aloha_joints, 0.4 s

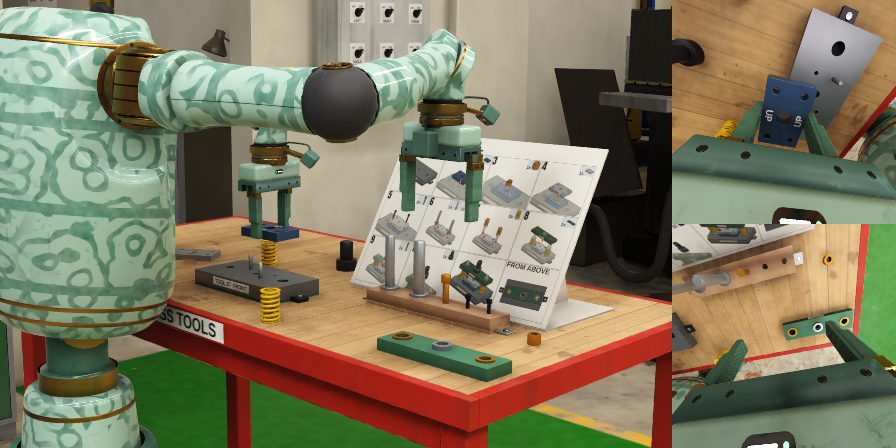R joints 90 70 -76 107 133 -122 64, 438 -379 194, -1 0 -100, 26 -97 -1, 110. L joints 86 24 -91 116 114 -109 57, 369 57 97, 0 1 -100, -94 -33 0, 56. Torso joints 350. Base. Camera -397 -1616 439, 47 87 -18, 88 -47 0
[1.499, 0.425, -1.594, 2.032, 1.989, -1.903, 0.993, 0.51, 1.567, 1.221, -1.326, 1.861, 2.321, -2.136, 1.113, 1.00, 0.350, 0.000, 0.000, 0.000]

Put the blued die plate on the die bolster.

[1.456, 0.298, -1.631, 2.073, 1.940, -1.909, 1.081, 0.41, 1.565, 1.221, -1.326, 1.862, 2.318, -2.133, 1.112, 1.00, 0.351, 0.000, 0.000, 0.000]
